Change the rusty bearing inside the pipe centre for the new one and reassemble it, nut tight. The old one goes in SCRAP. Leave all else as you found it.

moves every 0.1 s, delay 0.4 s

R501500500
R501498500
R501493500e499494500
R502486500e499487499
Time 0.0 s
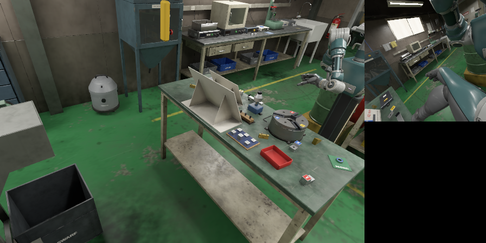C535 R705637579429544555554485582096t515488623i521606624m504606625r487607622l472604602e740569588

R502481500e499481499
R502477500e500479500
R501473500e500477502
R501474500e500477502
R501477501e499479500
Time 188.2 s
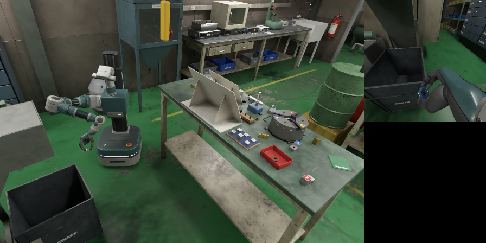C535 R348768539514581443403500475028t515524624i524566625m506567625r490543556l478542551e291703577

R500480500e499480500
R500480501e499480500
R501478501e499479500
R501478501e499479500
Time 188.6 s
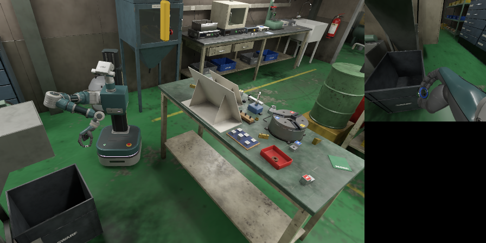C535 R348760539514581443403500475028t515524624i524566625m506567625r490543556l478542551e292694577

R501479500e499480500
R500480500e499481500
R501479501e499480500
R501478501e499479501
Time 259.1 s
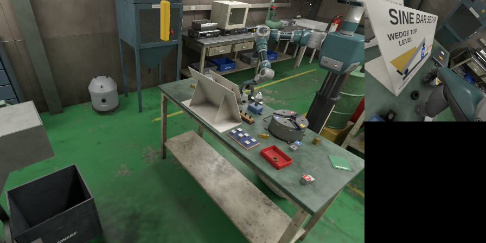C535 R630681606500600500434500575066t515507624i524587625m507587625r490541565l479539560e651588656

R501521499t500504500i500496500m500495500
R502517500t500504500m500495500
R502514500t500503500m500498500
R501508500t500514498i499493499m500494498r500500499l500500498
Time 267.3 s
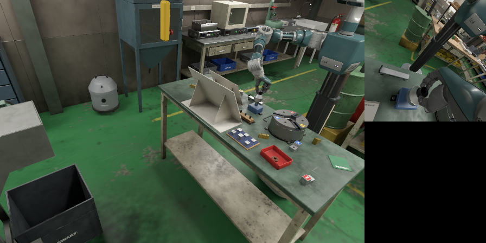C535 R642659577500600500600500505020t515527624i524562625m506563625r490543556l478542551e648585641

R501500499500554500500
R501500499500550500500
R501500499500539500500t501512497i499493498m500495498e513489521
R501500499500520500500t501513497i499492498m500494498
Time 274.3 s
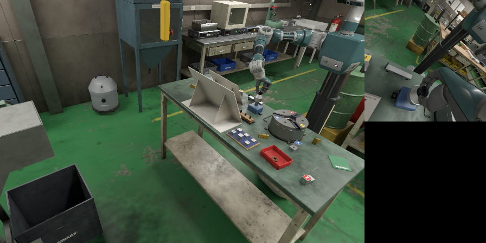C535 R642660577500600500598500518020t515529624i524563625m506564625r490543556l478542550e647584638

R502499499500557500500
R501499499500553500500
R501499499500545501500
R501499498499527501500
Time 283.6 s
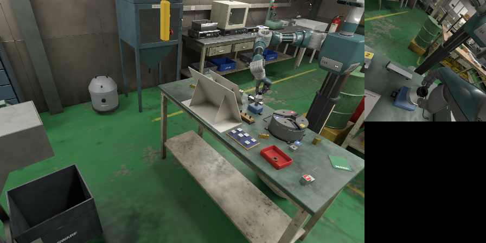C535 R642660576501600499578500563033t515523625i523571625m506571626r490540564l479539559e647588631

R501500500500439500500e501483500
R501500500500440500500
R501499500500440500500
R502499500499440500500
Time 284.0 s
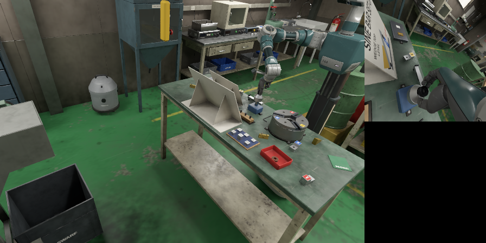C535 R642660576500600500500500600033t515523625i523571625m506571626r490540566l479539559e647578623

R502499500499440500500e505493538
R502500499499440500500e507506553
R501500499499440500500e512515567
R501499500499440500500
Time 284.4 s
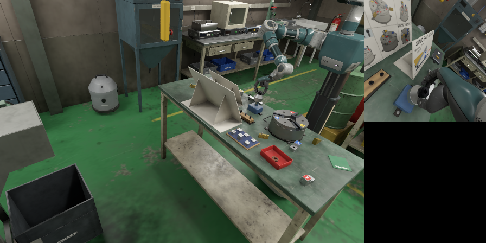C535 R642660576500600500422500563033t515523625i523571625m506571626r490540566l479539560e647572630

R501499500499441500500
R501499499499443500500
R500500499499448500500
R499499499498467500500
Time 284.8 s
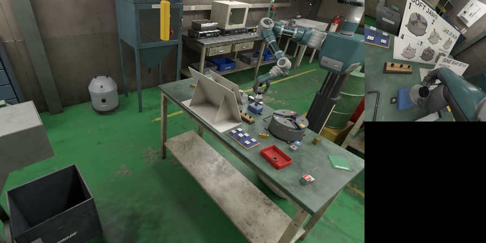C535 R642660577501600500402501479033t515523625i523571625m506571626r490540566l479539560e651574654

R499498499498487500500
hold
hold
hold
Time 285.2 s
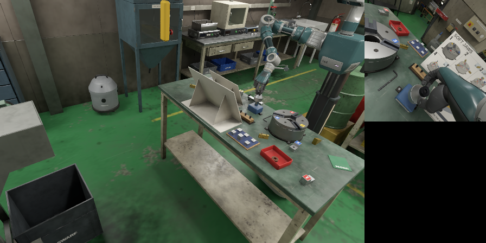C535 R642660576500600500439500421033t515523625i523571625m506571626r490540566l479539560e658571668

hold
R500500500
hold
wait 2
Rt500506500i500495500m500494500
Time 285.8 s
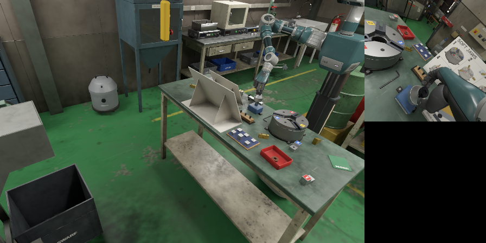C535 R642660576500600500441500420033t515523625i523571625m506571626r490540566l479539560e658571668

R502500499500501500500e501505503
Rt500505500i500495500m500494500e501506503
R501500500500501500500t500500499i500495500m500494500e502507505
R501499499500503501500i500495500m500499500e501508503
R502500499501510500500i500494500m500500499e500514504
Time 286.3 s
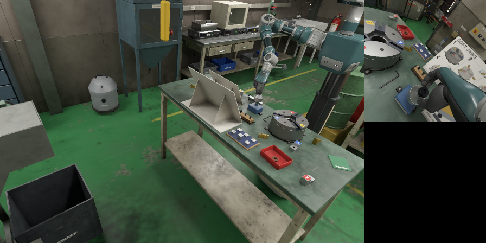C535 R642660576500600499440500420026t515526625i523567626m506566626r490540566l479539560e658571669

R502500500501527500500t500506499i500499499m500497498e496524497
R501500501501545500500t501511498i499498499m500493498r500500498l500500498
R501500500501556501500t502513498i499496498m499492498r500500497l501500497
R501500499501559501500t501513497i499493498m499491497r500500497
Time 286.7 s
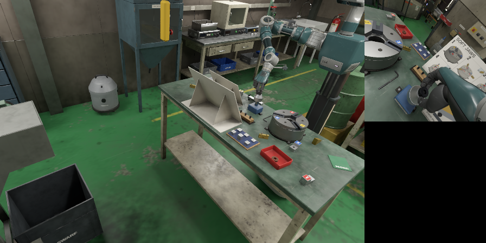C535 R642660576500600500435500424024t515525624i524563626m506564626r490540566l479539560e658575670

R501500499501560501500t501514497i499493498r500500497l501501497e479509445
R501500500501561501500t501514496m500491496r500500497
R501500500502561501500r500500497l500500498e488508451
R502500500502561500500t502514496r500500497l500500498e491494450
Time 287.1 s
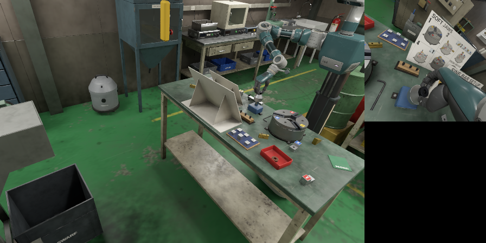C535 R642660576501600499401501488021t515528624i524563625m506564626r490540563l479539557e652584656

R502500500502561500500
R501499500501561500500r500501498l500501498
R501499500501561500500
R501499500501561500500
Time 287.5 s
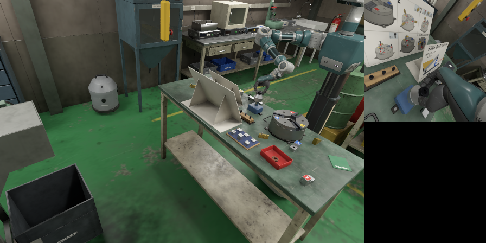C535 R642660576500600499428500570021t515528624i524563625m506564625r490540559l479540554e647585635

R502499499501561501500r499501499l500501499
R502499499500561501500e498473496
R502500499500561501500
R501499499501561501500i499493498r500501499
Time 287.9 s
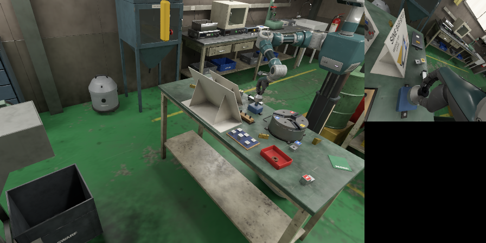C535 R641660577500600500509500600021t515528624i524563625m506564626r490541558l479541552e647591627

R501499500500560500500t500511498m500491497
R501500500500560500500t499511497r500501499
R501500499500560501500t500512497
R501500499500561501500t500511497m499491497
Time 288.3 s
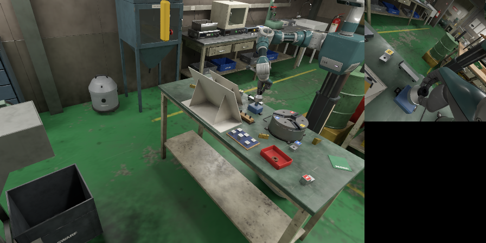C535 R642660576500600501584500555021t516528624i524564626m506564625r490542557l478542551e646586631

R501500499500561501500t500512497
R501500500500560501500t500513497
R501500500500556501500e520493544
R501500499500552500500
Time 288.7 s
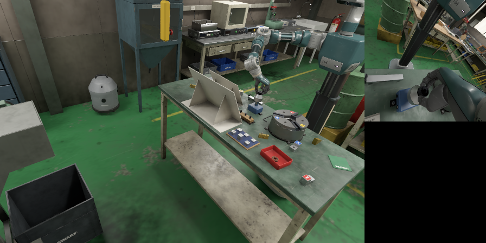C535 R642660577500600500595500470021t516528624i524563625m507564626r490543556l478542551e649588649

R501500499500542500500
R501500499499523500500
hold
Ri498494498m500492497
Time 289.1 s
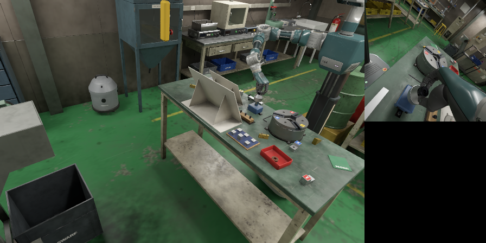C535 R642660577501600500535500406021t515527624i524563625m506563626r490543556l478542551e657585668

Rt501514496
Rt500509498i499496499m500495498
R501500499501499501500t500502500i500499500m500499500
R501500499501498501500t500499500i501500500m500501500
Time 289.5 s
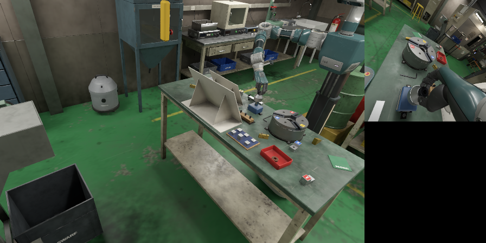C535 R642660576501600499523499403021t515527624i524563625m506563626r490543556l478542551e659584671

R501500499500495500500t500499500i500501500m500502500
R501500500500485500500t500498500i500502500m500502500
R501500500500465500500t500498500i500503500m500503500e490515482
R502500500500449500500t500496500i500506500m500506500r500499502l500499502
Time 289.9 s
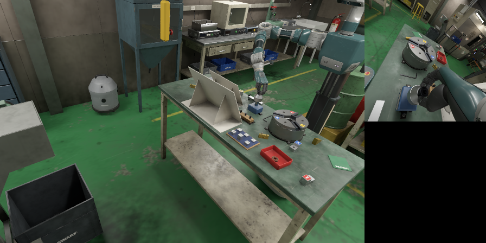C535 R642660576500600500525500403024t516525625i525564626m507565626r490543556l478542551e659584671

R502500499500441499500t499498499i499505499r500499504l501497503
R502499499500439500500t499499500r500497505l501498505
R502499499500439500500i500501500r500499506
R502499500500439500500m500500499l500500502e486495449
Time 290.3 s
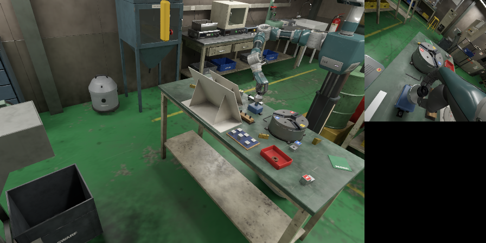C535 R641661577500600500564500423030t516523625i524568626m507568626r490542556l478541552e655589664

R502499500500439500500r500501503l500500502
R501498500501439500500t500501500r500500502e493492455
R501499500501439500500r500500502l500500502
R501499500500439501500e497486468
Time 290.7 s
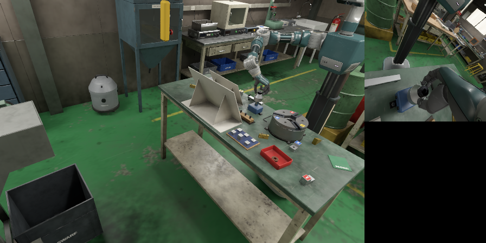C535 R642661576500600499599500512034t515522625i524571625m507571625r490540564l479539557e648590643

R501500500500439501500
R501498500500439501500l501500501
R501499500500439500500e500485494
R501499500500439500500
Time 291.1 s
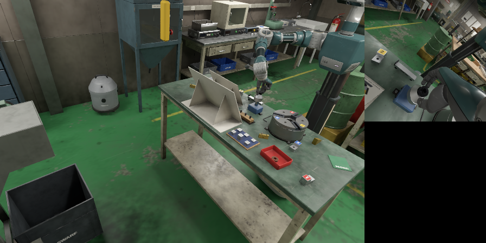C535 R642661576500600499553500585034t515523625i524571625m507571625r490540566l478539559e646586628

R501500499500440500500
R502501500500440500500e502483516
R501499500500440500500
R502498500499440500500
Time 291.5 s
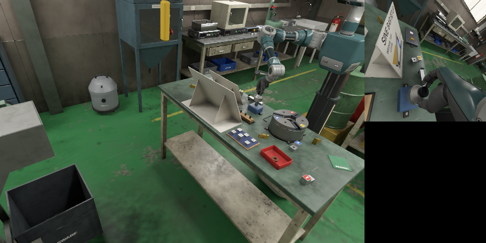C535 R642661576500600500467500594034t515523625i524571625m507571625r490541566l479539560e646579625

R502499499499440500500e507498551
R502500499499440500500e512510564
R501500500499440500500
R501500500499440500500
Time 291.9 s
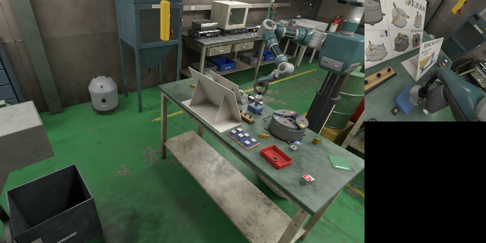C535 R642660576500600500406500534034t515523625i524571625m507571625r490541566l479539560e648572635

R501499499499441500500
R500499499499447500500
R499498499498468500500
hold
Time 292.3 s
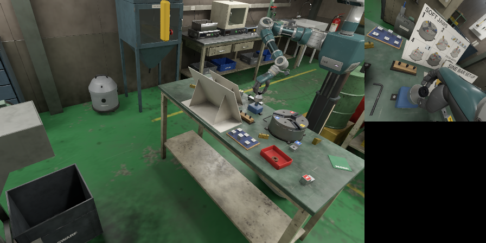C535 R642661577500600501414501449034t515523625i524571625m507571625r490541566l479539560e653573660

hold
hold
R501500500t500505500i500496500m500497501
Rt500506500i500495500m500496501
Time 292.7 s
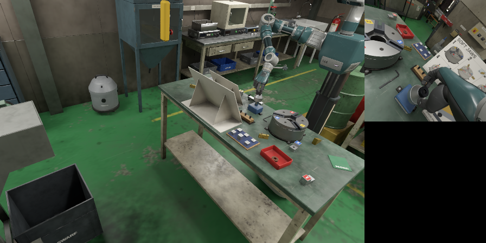C535 R642660576500600500441500419034t515523625i524571625m507571625r490541566l479539560e658570668

Rt500506500i500494500m500495500e501504502
R501500499500501500500t500501500i500494500m500494500e502509506
R501500499500504500500i500494500m500494500e501510504
R501500499501510500500i499494500m500494500e500513504
R502500500501527500500t501507498i499498499m499498498
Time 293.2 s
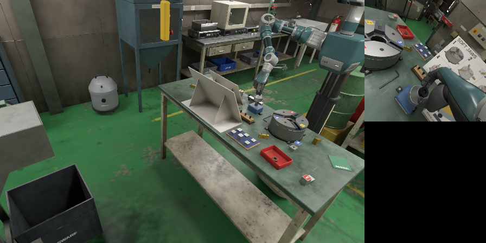C535 R642660576500600499440500420026t515526625i524567626m507568626r490541566l479539560e658571668

R502500500501544500500t501514497i499497499m499497498r500500498l500500498
R502500500501555501500t502518495i499494497m499494496r500500497
R501500499501559501500i499492497m500493497r500500497l501500497e477508448
R501500499501560501500m500492497r500500497
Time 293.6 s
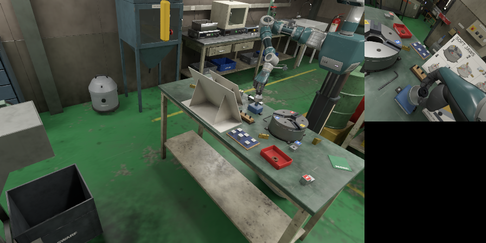C535 R641661576501600500431500427022t514525625i524562626m507563626r490541566l479539560e657577668

R500499499502561501500i498492498r500500497l501501497e484508444
R500499500502561501500t503516496r500500497
R501500500502560500500
R501500500501560500500r500501497l500500498
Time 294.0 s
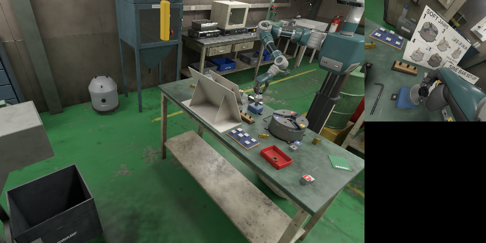C535 R642661576500600499400500499020t514528624i524563625m506564625r490540563l479539557e649581649

R501500500501561500500
R502499500501561500500
R502499499501560501500r499501498l500501498
R501500499501560501500e498470485
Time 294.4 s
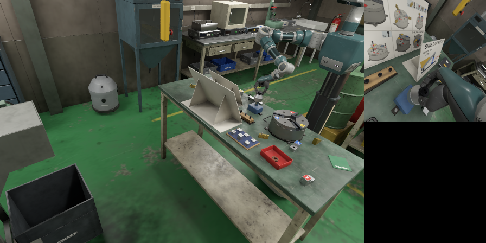C535 R641661577500600500444500583020t514528625i524562625m506564625r490541559l479540554e647588632

R501500499500560501500e497460491
R501499499500561501500r500501499l500501499
R501499500500560500500
R501500500500560500500
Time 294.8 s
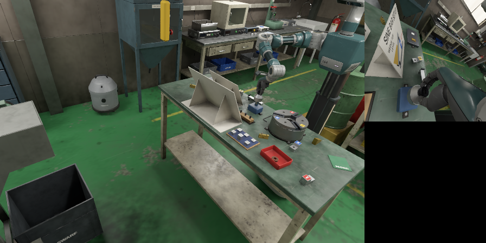C535 R642661577501600501529499596020t515528625i524563626m506564625r490542557l479541551e647589626

R502500499500560501500
R502500499500560501500
R501500499500558501500
R501499499500540500500t506515496i498491497
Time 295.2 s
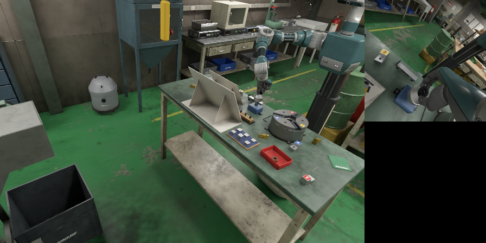C535 R642661577500600501588499548020t514529625i524563626m506565626r490543556l478542551e647587634

R501499499500517500500
R501500499500504500500
R501500499
Rt506513497i498493498m500493498
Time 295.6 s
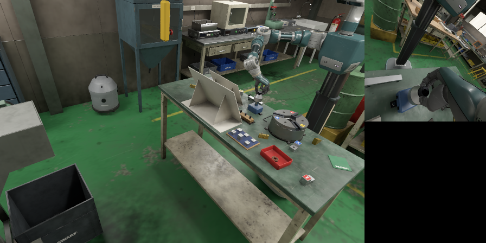C535 R642661577500600500594500467020t511529624i524563626m506565626r490543556l478542551e650588651

Rt503506499i499497499m500497499
R501500499500499501500t500499500i500501500m500501500
R501500500500496501500t500499500m500502500
R502500500500493500500t500498500i500501500m500502500
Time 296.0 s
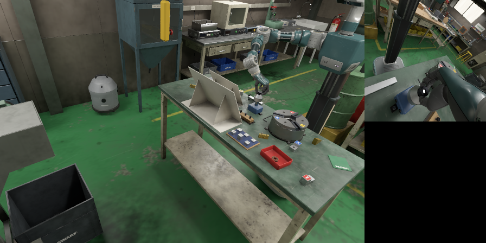C535 R642661576501600500591499460020t513529625i524563626m506564626r490543556l478542551e650588652

R502500500500491500500t500498500i500502500m500503500
R502500500500491500500t500496500i500504500m500504500
R502499500500494500500t501496500i499506500m500504500r500498503l500499501
Rt502497500i499504500r500498506l501498505
Rt502499500r500499504l500499504
